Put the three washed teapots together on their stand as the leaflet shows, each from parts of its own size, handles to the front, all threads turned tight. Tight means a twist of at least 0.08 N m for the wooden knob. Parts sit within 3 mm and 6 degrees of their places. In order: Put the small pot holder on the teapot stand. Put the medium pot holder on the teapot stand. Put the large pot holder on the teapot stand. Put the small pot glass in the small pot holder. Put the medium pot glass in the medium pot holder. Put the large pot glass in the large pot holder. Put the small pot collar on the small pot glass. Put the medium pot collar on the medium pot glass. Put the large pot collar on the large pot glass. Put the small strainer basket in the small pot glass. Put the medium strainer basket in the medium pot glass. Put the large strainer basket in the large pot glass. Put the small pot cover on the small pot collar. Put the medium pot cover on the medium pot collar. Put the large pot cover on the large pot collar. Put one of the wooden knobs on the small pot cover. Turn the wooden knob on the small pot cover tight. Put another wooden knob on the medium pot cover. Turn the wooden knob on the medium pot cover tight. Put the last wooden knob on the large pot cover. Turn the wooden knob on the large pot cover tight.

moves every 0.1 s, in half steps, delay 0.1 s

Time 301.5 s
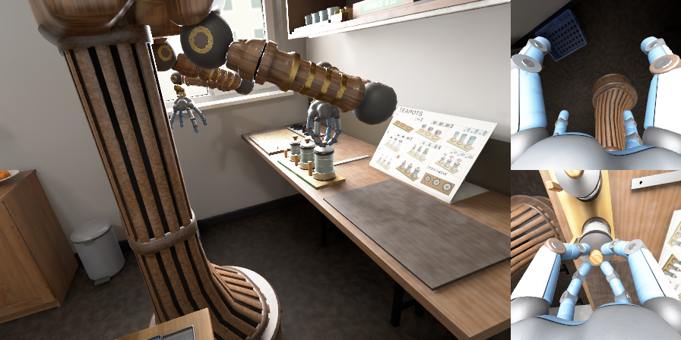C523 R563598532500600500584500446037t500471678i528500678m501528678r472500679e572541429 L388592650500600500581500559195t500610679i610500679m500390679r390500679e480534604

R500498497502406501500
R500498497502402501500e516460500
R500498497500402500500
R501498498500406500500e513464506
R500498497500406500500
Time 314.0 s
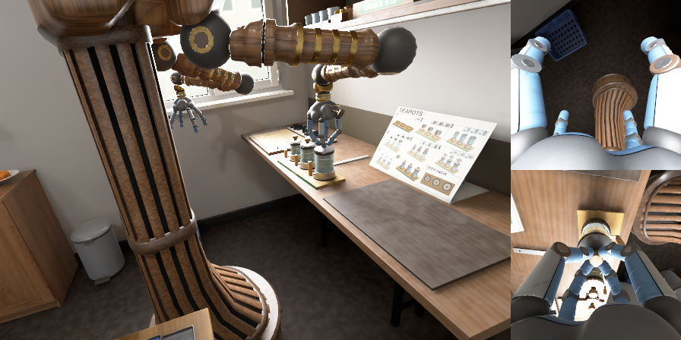C523 R563599532500600500410500544020t500481677i520500677m500520677r481500677e581511430 L388592650500600500581500559195t500610679i610500679m500390679r390500679e480534604

R500506497500596500500e494526501
R500506497500596500500
R498506499500596500500
R498506499500596500500e492534501
R500506497500594500500
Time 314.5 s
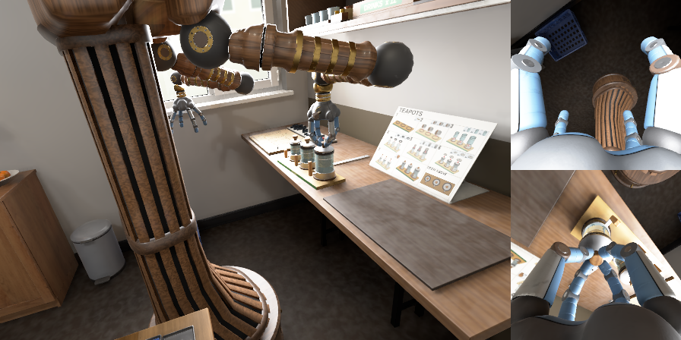C523 R563599532500600500480500598020t500481677i520500677m500520677r481499677e579518429 L388592650500600500581500559195t500610679i610500679m500390679r390500679e480534604

R500506497500594500500
R498506496500596500500e490534502
R500506497500596500500
R500506497500596500500
R500506497500598500500e486538504
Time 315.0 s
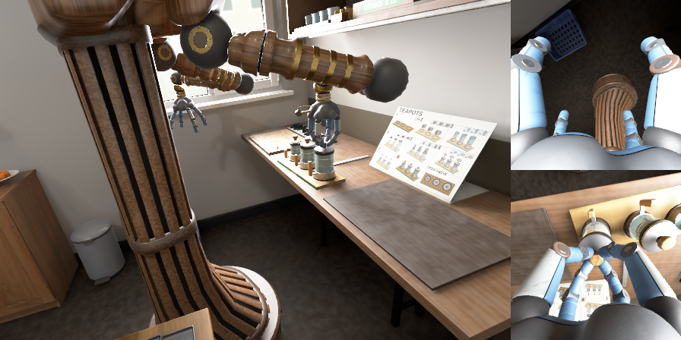C523 R563599532500600500565500576020t500481677i520500677m500520677r481499677e577527428 L388592650500600500581500559195t500610679i610500679m500390679r390500679e480534604

R500506497500600500500
R500506497500600500500e483540504
R500506497500600500500
R500506497500600500500e481542505
R500506497500600500500
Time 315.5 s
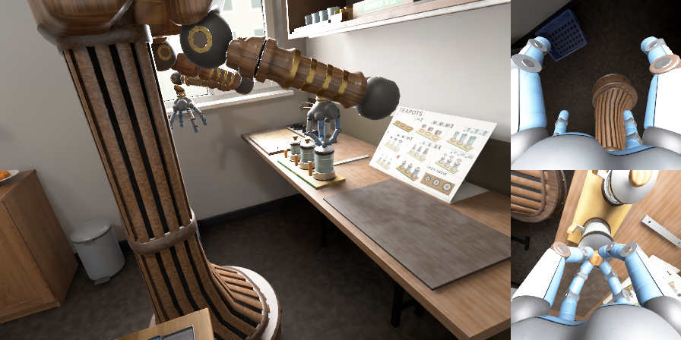C523 R563599532499600500600501492020t500481677i520500677m500520677r481499677e573537428 L388592650500600500581500559195t500610679i610500679m500390679r390500679e480534604

R500506497498592499500e484534507
R500506497498578499500e500500503
R500504497500554500500t500510495i485500492m500484491r515501492e506488499
R500502497500524500500t500499500i499500500m500499500r501500500
R501498496i501500500m500501500r499500500
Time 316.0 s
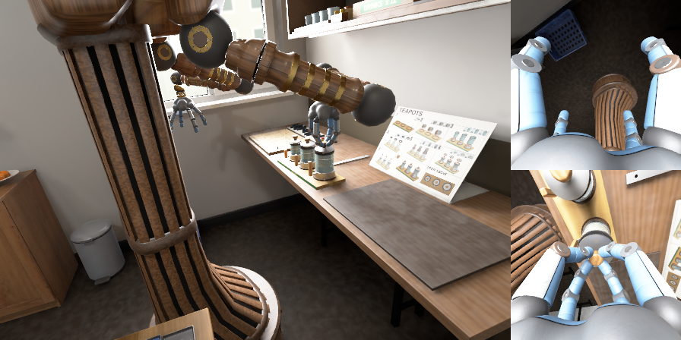C523 R563599532500600500572500431021t500480677i521500677m500521677r480499677e571542429 L388592650500600500581500559195t500610679i610500679m500390679r390500679e480534604

R501496496t500499500i501500500m500501500r499500500
Rt500499499i502500499m500502499r499500499
R498496496t500498499i502500499m500502499r498500499
R498496496500486500500t500497499i503500499m500503499r497500499
R500496497500460500500t500498500i502500500m500502500r498500500
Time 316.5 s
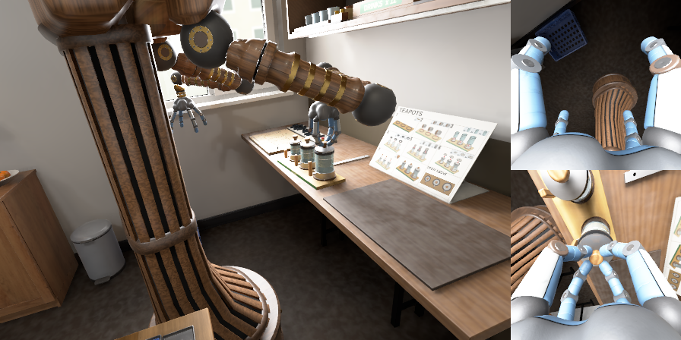C523 R563598532500600500573500431027t500477677i524500677m500524677r477499677e571541428 L389592650500600500581500559195t500610679i610500679m500390679r390500679e480534604

R500498497500436500500t500498501i502500501m500502501r497500501e514470501
R500498497500416500500t500497502i502500502m500503502r497501502
R500498497502404501500i503500501r497501501e516462503
R498498499502402501500t500498501i502500501m500502501r497500501
R500498497500404500500e515462504
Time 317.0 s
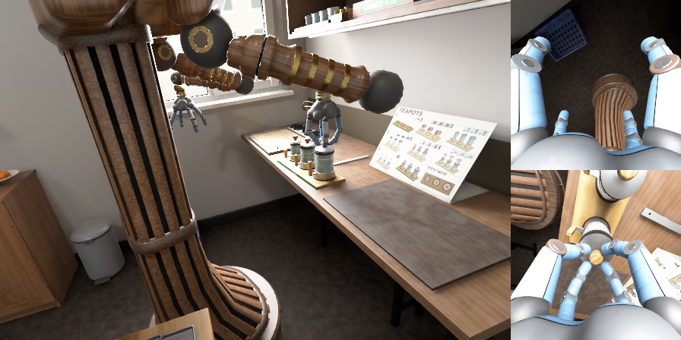C523 R563598532500600500600500498035t500473679i527500678m500527678r473500678e575533428 L388592650500600500581500559195t500610679i610500679m500390679r390500679e480534604

R500500497500406500500t500499500m500501500r499500500
R500498497502406501500e510468503
R500498497502406501500
R500498497500408500500e509468508
R498500499500408500500
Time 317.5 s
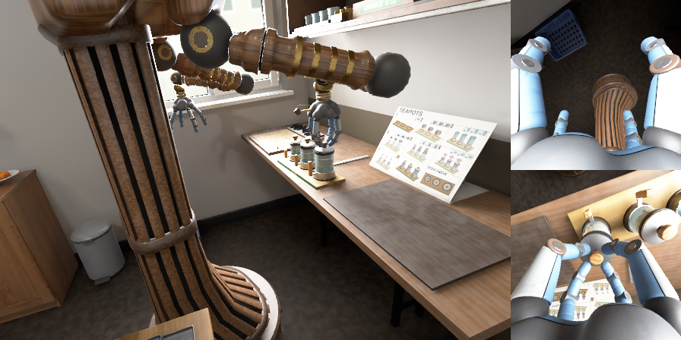C523 R563598532500600500562500579037t500472679i528500678m500528679r472500678e578524428 L388592650500600500581500559195t500610679i610500679m500390679r390500679e480534604

R500498497500406500500e508470506
R498498496500406500500
R500498497500406500500
R498498499500408500500e505474509
R498498499500408500500
